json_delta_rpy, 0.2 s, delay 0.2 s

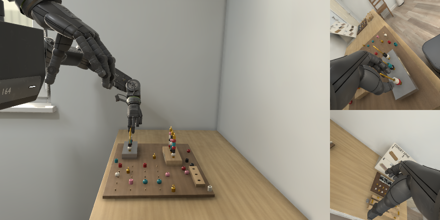R 435 -307 378, 0 0 -100, 100 0 0, 81, tips 13 -10 103, 18 89 104, 3 90 105, -11 90 102, -24 88 86. L 369 386 97, 0 0 -100, -26 97 0, 18, tips 13 -24 104, 20 -55 106, 5 -55 105, -8 -34 56, -18 -33 50. Base. Camera 608 -711 416, -8 98 -20, 100 9 3

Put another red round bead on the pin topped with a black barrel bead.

{"right": {"position": {"x": 0.5, "y": -0.1, "z": -0.2}}, "left": {"position": {"x": 43.0, "y": 14.4, "z": -8.0}, "rotation": {"roll": 0.1, "pitch": 0.0, "yaw": 6.6}, "grip": 0.30}}
